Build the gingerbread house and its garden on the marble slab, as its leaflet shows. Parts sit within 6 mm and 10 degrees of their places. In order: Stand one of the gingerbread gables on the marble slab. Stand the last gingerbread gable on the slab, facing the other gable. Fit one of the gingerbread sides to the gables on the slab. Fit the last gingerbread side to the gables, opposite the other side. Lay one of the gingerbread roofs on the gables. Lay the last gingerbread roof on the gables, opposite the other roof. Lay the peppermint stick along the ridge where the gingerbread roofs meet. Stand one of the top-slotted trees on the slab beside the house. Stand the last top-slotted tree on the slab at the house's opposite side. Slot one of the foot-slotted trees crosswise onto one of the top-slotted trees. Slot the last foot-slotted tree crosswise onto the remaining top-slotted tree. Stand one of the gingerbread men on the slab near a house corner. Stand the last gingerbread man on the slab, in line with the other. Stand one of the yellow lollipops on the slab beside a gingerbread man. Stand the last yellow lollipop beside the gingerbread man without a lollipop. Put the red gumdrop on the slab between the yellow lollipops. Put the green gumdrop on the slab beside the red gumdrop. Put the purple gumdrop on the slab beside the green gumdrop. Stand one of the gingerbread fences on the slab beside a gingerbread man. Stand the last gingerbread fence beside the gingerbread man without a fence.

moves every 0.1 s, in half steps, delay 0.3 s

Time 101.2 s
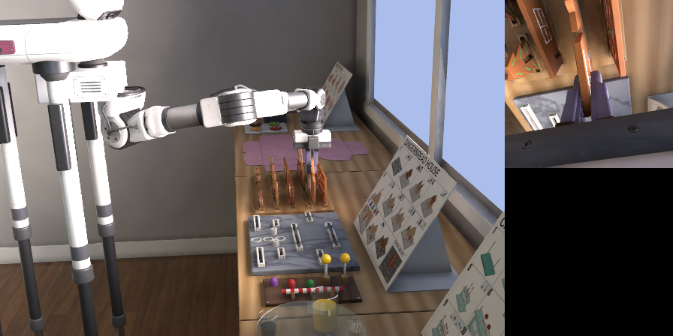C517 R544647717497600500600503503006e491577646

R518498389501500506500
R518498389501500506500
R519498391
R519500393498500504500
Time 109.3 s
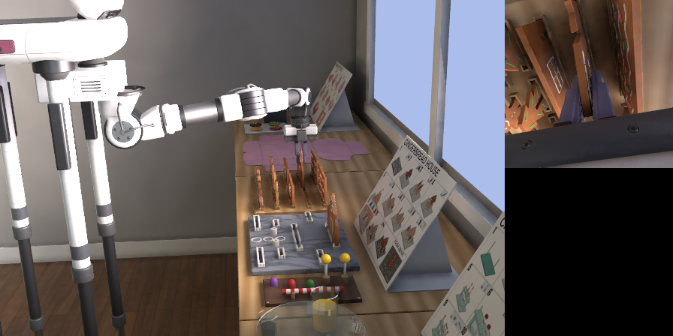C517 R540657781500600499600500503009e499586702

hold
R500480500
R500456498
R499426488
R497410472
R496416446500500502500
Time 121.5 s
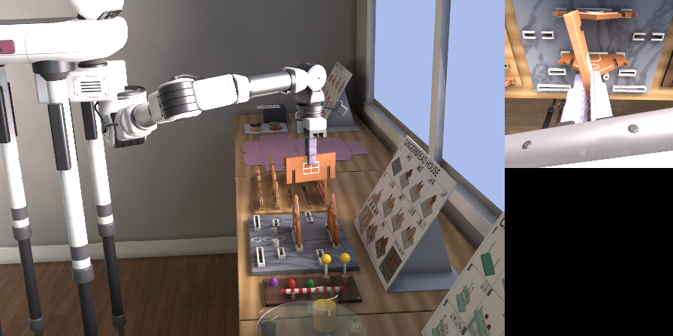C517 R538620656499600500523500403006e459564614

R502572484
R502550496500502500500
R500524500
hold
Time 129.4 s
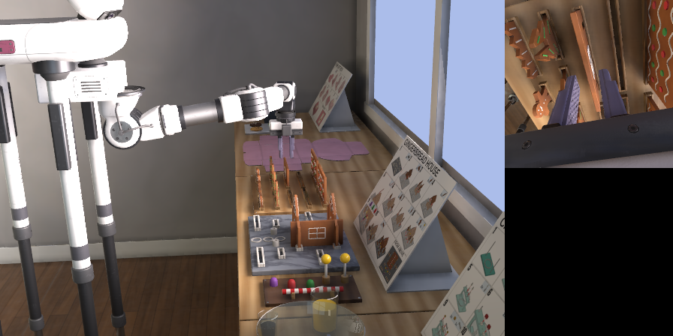C517 R527653781499600499600501503025e500585695

R500522498
R500542498500500498500
R500548498
R500538500
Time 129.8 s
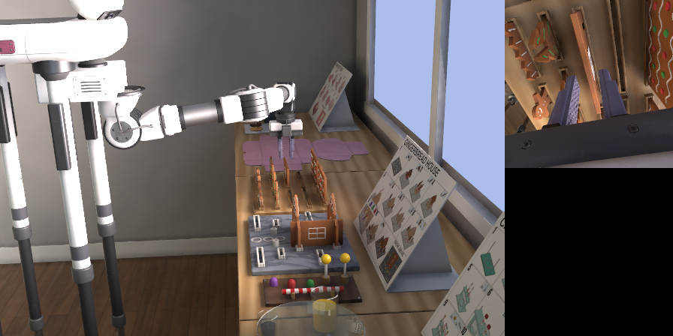C517 R527653781500600500600500503025e500585695

R500524500
hold
hold
R500498500500500500492
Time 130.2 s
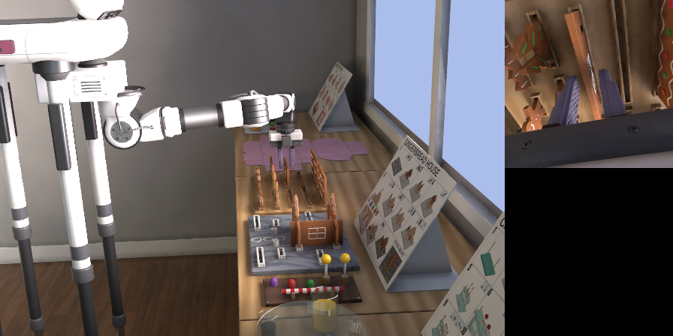C517 R527662780500600499600500503025e500589695

R500500500
R500502500
hold
R500500500500500500493
hold
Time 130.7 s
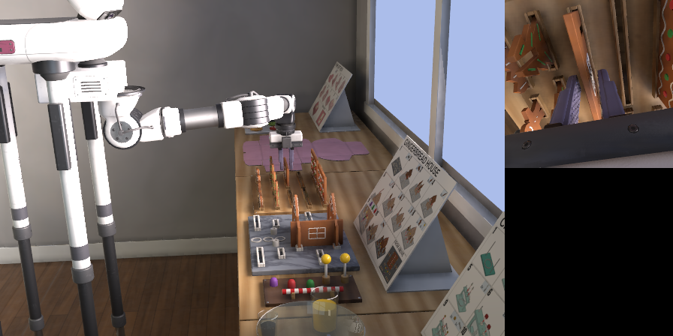C517 R527663781500600499600500503017e500590695

R500500500500500500496
hold
hold
hold
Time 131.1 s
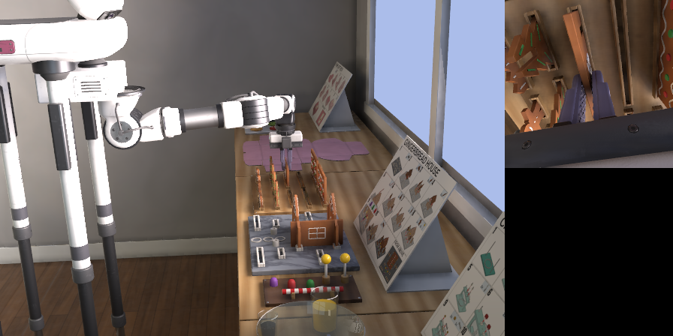C517 R527663781500600499600500503006e500590695

R500480500500500500497
R500458496500502500500
R502436480500508500500
R503428457498516500500
R507440433500526500500
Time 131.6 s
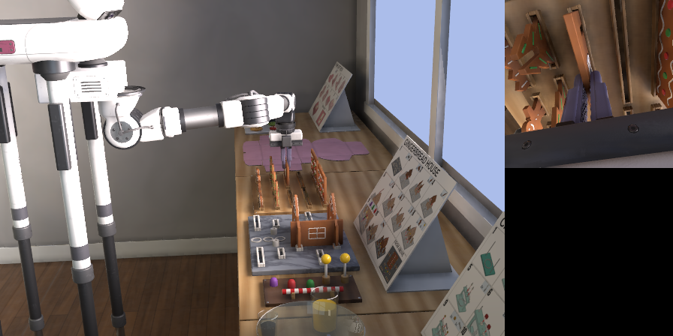C517 R527660781500600499600500503006e500589695

R509464413500532500500
R510478404500536502500e495484412
R510480404498538502500e491490416
R510482408498538500500e485486419
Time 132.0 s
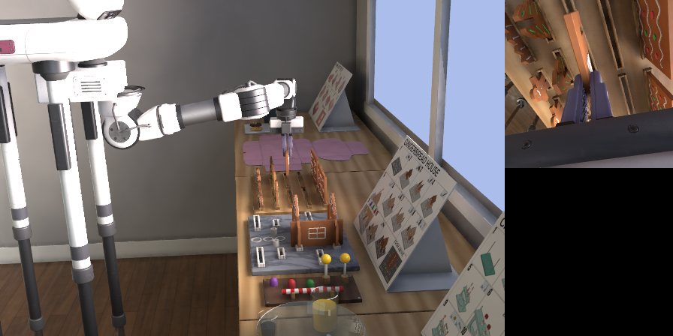C517 R528647770501600499599499488006e500581686

R511482410500536500500
R511484410500536500500
R511484410500538500500
R509482413498538502500
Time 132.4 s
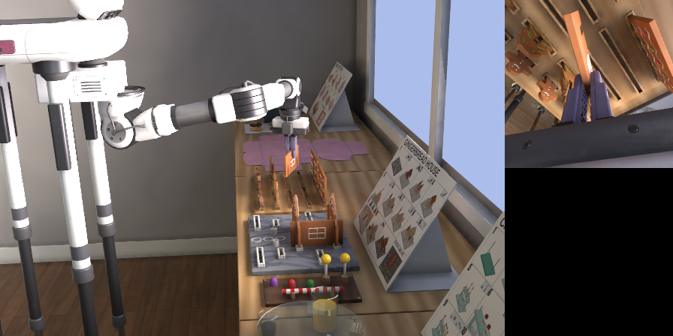C517 R530643749501600499592499461006e498578668

R509482413498536502500
R509482413500536500500
R511484412500538500500
R511482412500538500500
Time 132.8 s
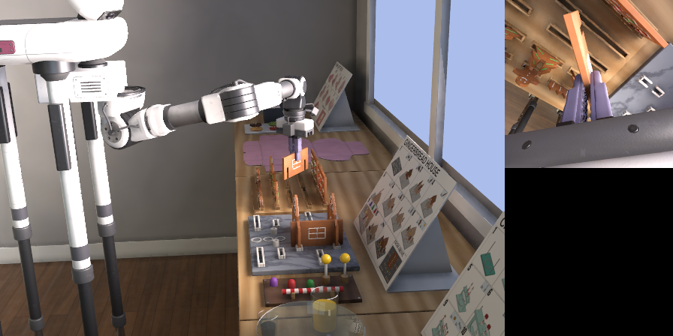C517 R533639730500600499578500437006e493574652

R509482413500536500500
R509482411500536500500
R511482410500536500500
R511482410500538500500
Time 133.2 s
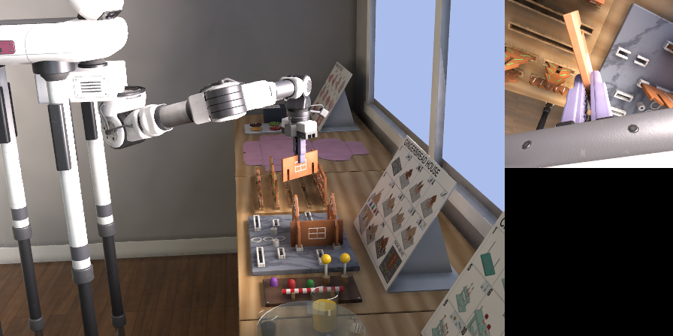C517 R535635711500600499557499418006e485571638

R510482408498538500500
R510482406498536500500
R510488406500536500500
R509510415500532500500
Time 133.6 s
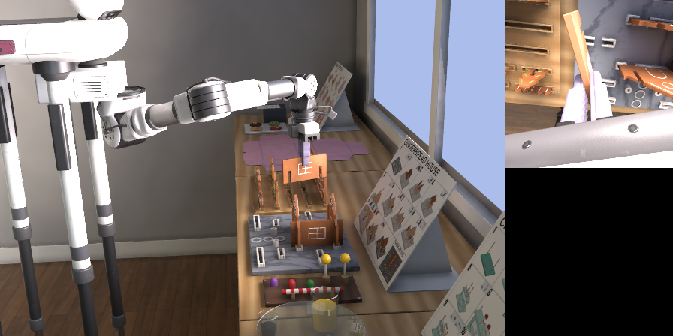C517 R537632692500600500532500405006e476568627

R508534427500526502500
R505542455500516500500
R502538482500508500500
R500522496
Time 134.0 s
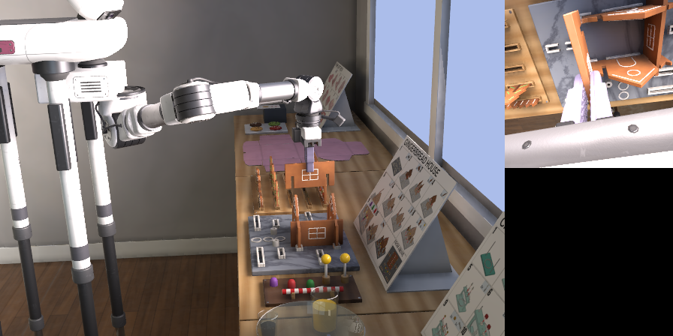C517 R539632673500600499508499400006e467567619

R500508500
hold
hold
R500508502498500498500
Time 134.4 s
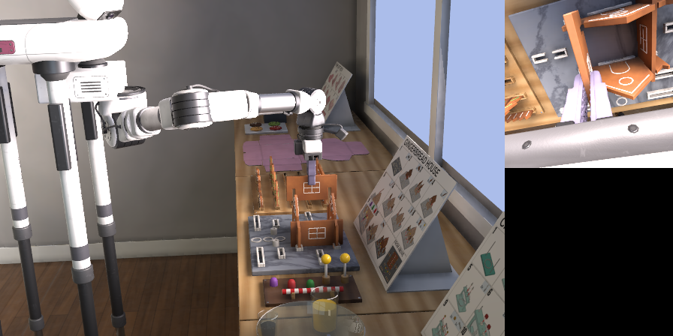C517 R539638668499600500502500400006e466570617

R498518500
R498518498
R500514496
R500526498
R500542500
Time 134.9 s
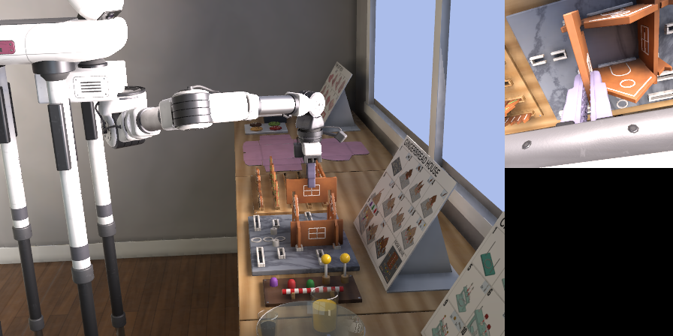C517 R539641669500600499502499400006e466571617

R500548500
R500540498
R500526500
R502514500
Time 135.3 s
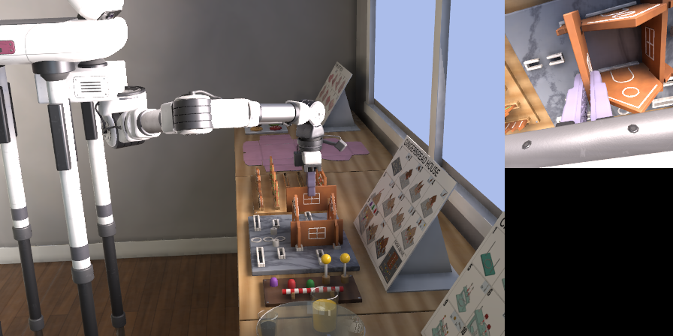C517 R539647668500600499502499400006e467573616

R504506500
R506502499
R506500499
R506502499
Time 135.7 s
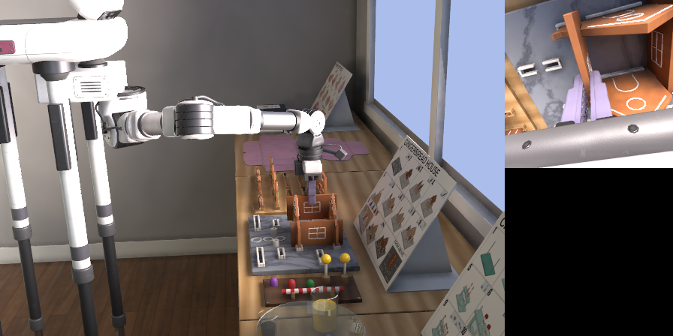C517 R539653668500600499502499400006e467576616

hold
R504504500
R502506500
R500508500
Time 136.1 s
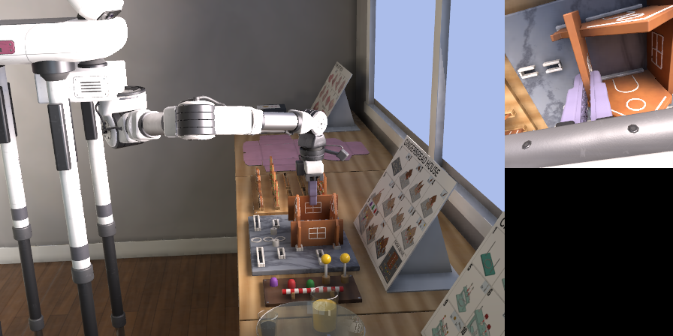C517 R540653668499600499502499400006e468577616

R498510500
R498510500
R498506500
hold
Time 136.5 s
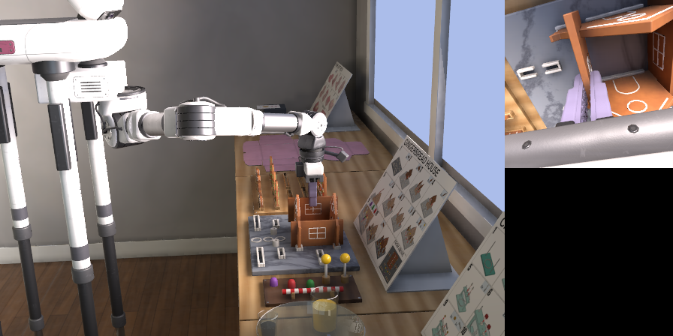C517 R540654668500600499502499400006e468577616

hold
hold
R500514500
R500526498
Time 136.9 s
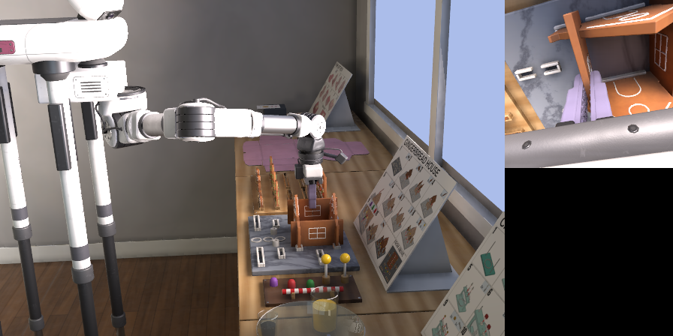C517 R539655668500600499502499400006e468578616

R500528498
R500522498500500500516
R500514500
R500506500
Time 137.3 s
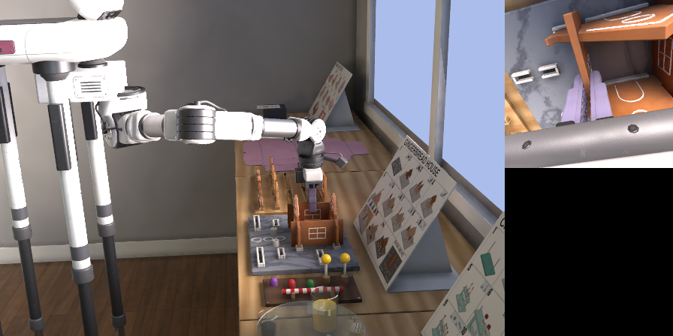C517 R539659668500600499503499400006e468579616

hold
hold
R500500500
hold
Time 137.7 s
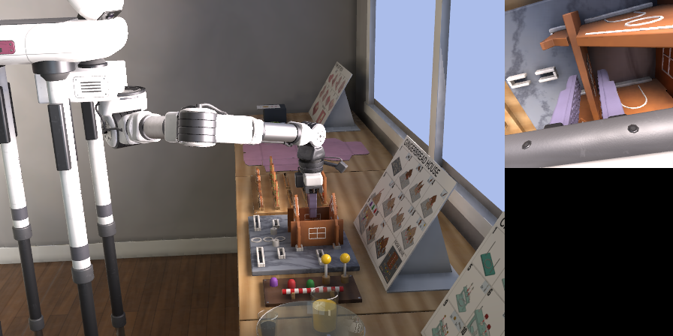C517 R539661668500600499503499400022e469581616

hold
R500480500
R500458502
R501432506500498500500
R499418512500492500503
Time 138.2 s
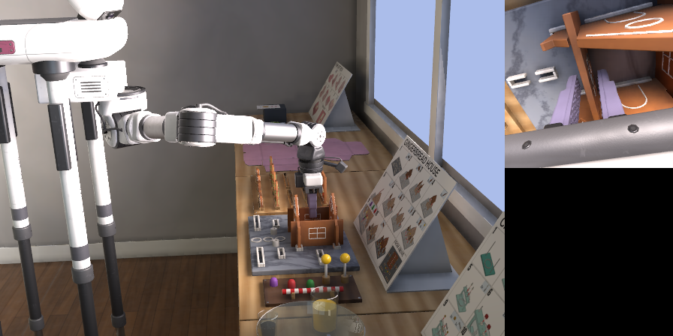C517 R539661668500600499503499400022e469581616

R505436532500480500500
R509468549500468500500
R512490559500464502500
R512494559500462502500
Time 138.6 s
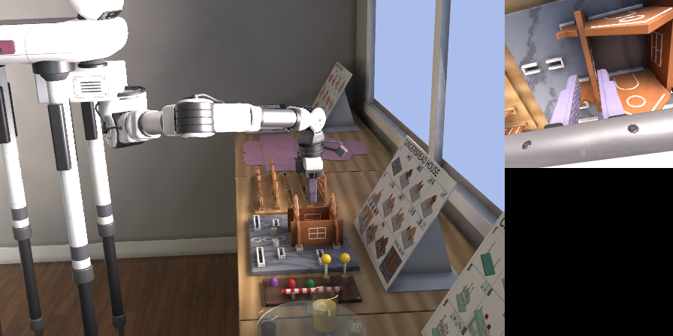C517 R539648669501600499505499400022e467574617

R512496557500462500500
R512496555500464500500
R512498553500464500500
R512496553500462500500
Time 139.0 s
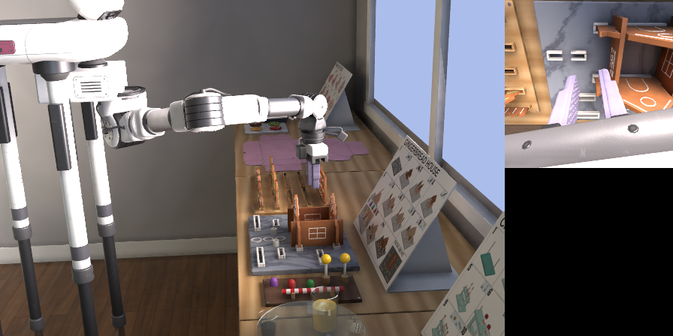C517 R542644681500600499530499405025e474574623

R512496553500462500500
R510496553500464500500
R510496553500464500500
R512496553500462500500
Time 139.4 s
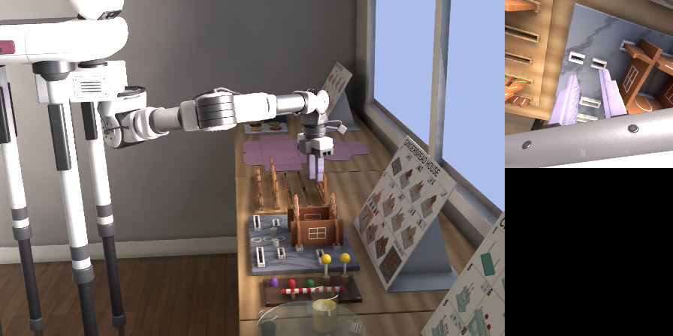C517 R544643692500600499555499417025e480575630

R512496553500462500500
R510496553500464500500
R510496553500464500500
R512496553500462500500
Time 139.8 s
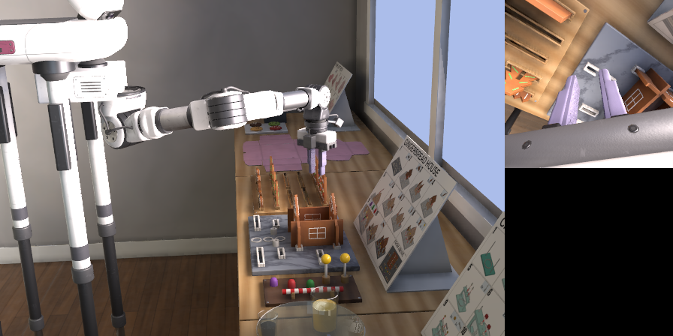C517 R547642704500600499576499435025e486576638

R512496555500462500500
R512496555502464500500
R512496555502464500500
R512496555500464498500
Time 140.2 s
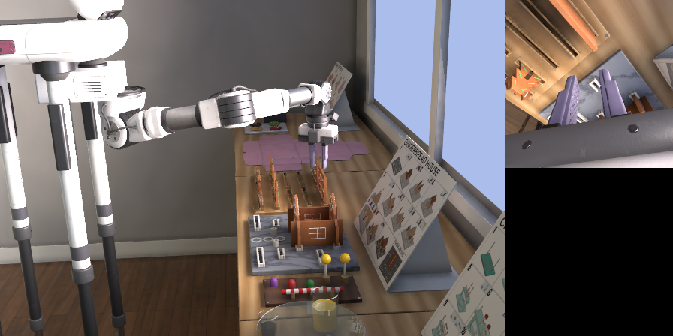C517 R549641715500600499591500459025e491577647

R512504555500464498500
R512514551500468500500
R508526535500478500500
R504530518500490500500
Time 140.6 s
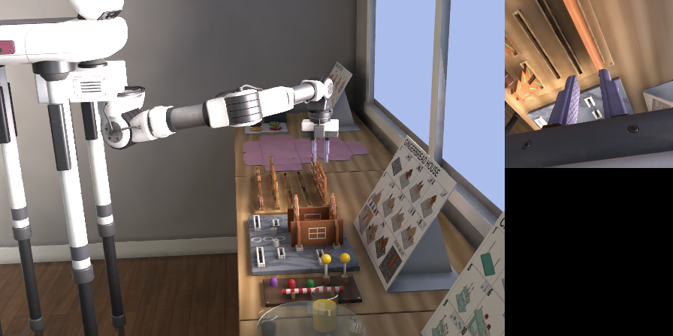C517 R552640727500600499599500486025e495579657

R501520506
hold
hold
hold
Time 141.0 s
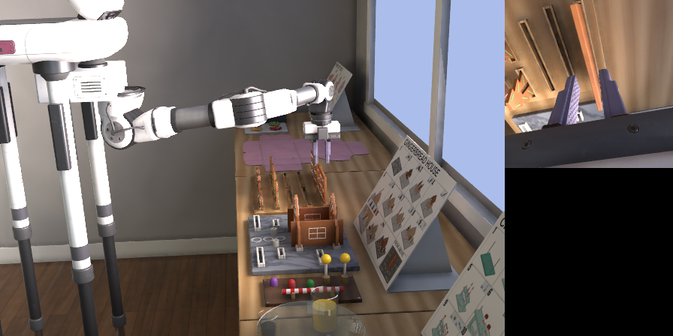C517 R553645735500600499600500503025e498582664

R502512500
R502526502
R502540502500498500500
R500544500
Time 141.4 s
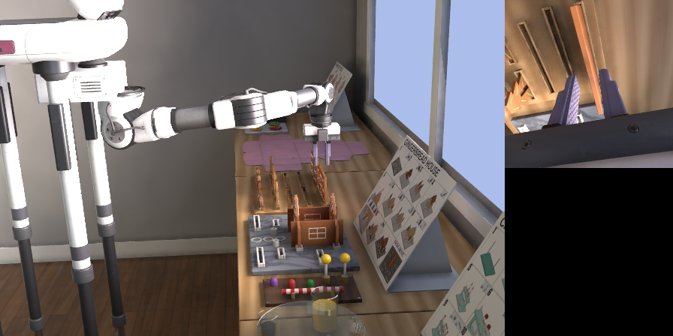C517 R553646736500600499600500503025e498583664

R500538500500500500500
R500528500500500500475
R500516500500500500500
hold
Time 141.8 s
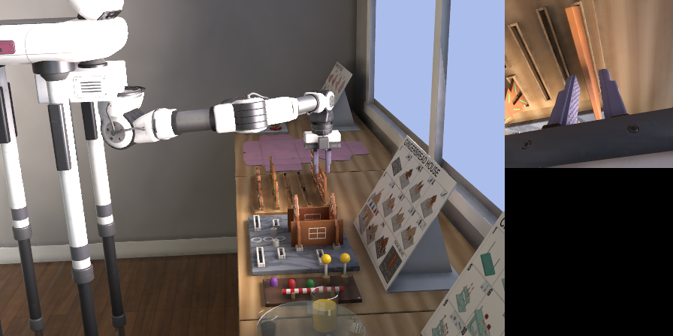C517 R553653736500600499600500503025e499586665

hold
R500500500
hold
hold
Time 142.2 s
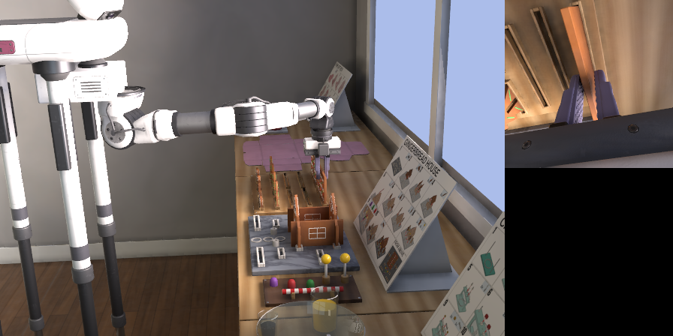C517 R553657736500600499600500503008e499588665

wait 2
R500480500
R500456498
R497432486498494502500
R493422471494486505500
R489440451489478509500
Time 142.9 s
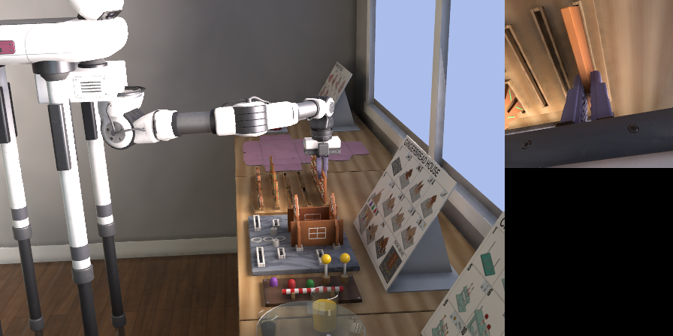C517 R554656736500600499600500503006e499588665

R487466437487470513500
R487478431485468514500
R486480429485468514500
R487480433485466514500
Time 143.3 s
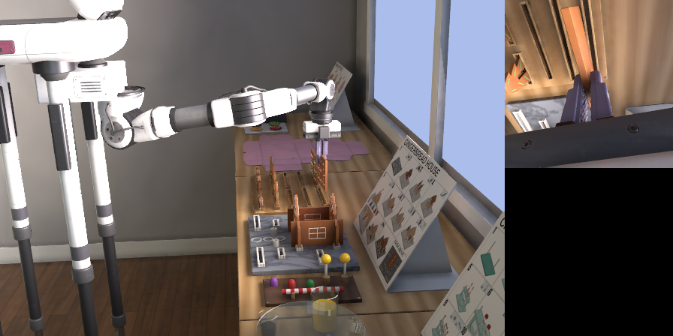C517 R552642730497600495599504513006e497580662

R487480433485466514500
R487480435485466514500
R489480435483468514500e489472487
R489478437483468514500e487460493
